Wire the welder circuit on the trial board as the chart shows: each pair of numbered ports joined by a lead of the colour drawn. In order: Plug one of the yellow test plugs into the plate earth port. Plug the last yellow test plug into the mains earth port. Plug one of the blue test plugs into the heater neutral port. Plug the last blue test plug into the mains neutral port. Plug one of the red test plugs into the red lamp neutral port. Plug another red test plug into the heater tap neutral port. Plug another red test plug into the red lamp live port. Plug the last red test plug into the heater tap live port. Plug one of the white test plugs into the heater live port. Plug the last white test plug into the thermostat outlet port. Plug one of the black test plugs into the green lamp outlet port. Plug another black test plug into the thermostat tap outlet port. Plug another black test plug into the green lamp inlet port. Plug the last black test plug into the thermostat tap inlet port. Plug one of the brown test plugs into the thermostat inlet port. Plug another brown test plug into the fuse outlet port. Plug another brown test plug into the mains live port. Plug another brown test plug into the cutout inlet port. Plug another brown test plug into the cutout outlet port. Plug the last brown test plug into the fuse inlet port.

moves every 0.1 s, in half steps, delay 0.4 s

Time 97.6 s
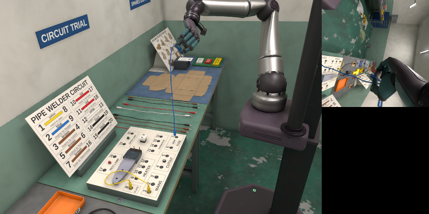C531 R510579491429558460549500413000t517535606i519555608m507544566r490542559l479540553e614557558

R473498401e447474456
R477496412e452480459
R480496423e458484463
R483498436e465486468
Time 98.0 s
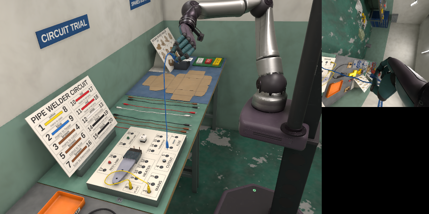C531 R504579469429558460549500413000t518535606i519555608m507545563r490543557l478541552e604551551

R486498447i501495497m500500499e472488472
R491498461t500504498i501496498e478492480
R495498470t500503498i501497498m500499502r500500501l501500501e485496486
Rm500499503r500499502l501500502e492498492
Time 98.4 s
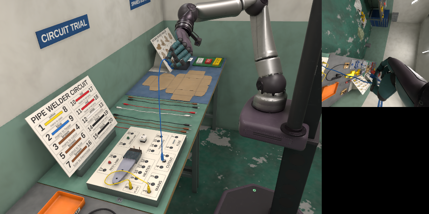C531 R499579456429558460549500413000t518535606i519555608m507545563r490543556l478541551e596548544

Rm500499503
R502498499t500503499r500499502
hold
hold
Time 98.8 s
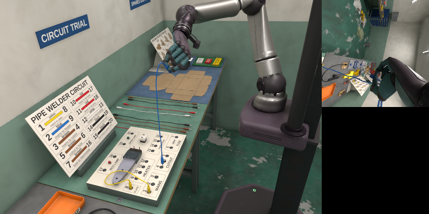C531 R498579450429558460549500413000t518535606i519555608m507544564r490542557l478541552e593547541

hold
hold
hold
R503498503
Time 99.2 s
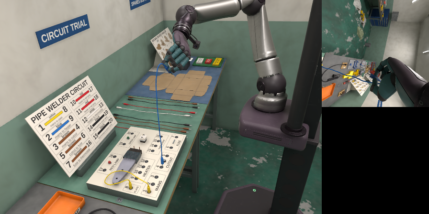C531 R498579450429558460549500413000t517535606i519555608m507544566r490541559l478541553e593546541

hold
hold
hold
R506536501
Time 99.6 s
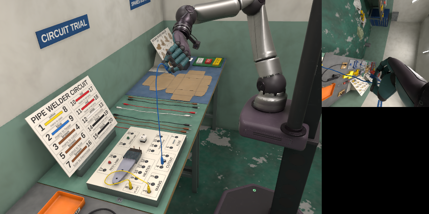C531 R498579450429558460549500413000t517535606i519555608m507544566r490541559l478541553e593546541

R506574501
R490596506e466526531
R466594512e446530526
R433580522500504502500m500500501l500499501e432532518
R410568529500510502500t501504498i500496498l500499500e425532510
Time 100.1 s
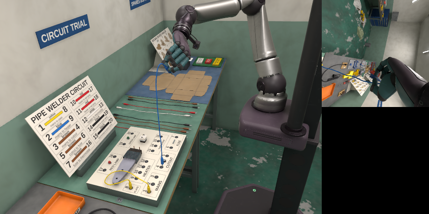C531 R498582450429558460549500413000t517535606i519555608m507544566r490541559l478541553e592548543

R402556531500522502500t501505498m500500499r500501499l500500499e438522499
R408550531500534502500i501495497m500501498r500501498e456510487
R417544529499544504500t501506497i501494497m500501497l500501498
R425544527499548504500r499501498
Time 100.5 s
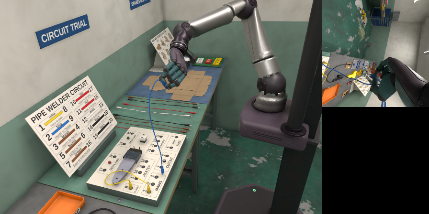C531 R491597452428557460548500413000t517535606i519555608m507544566r490541559l478541554e582553546

R424550524499550504500t500507497
R420562523499548504500m500500499
R418580517499542504500r500500499
R419598513499532504500
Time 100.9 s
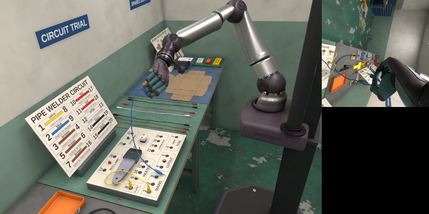C531 R474606457422556474531500405000t518535606i519555608m507545564r490542557l478541552e575554544

R426612506500520502500
R434622500
R447628491498506501500
R457632483494502500500
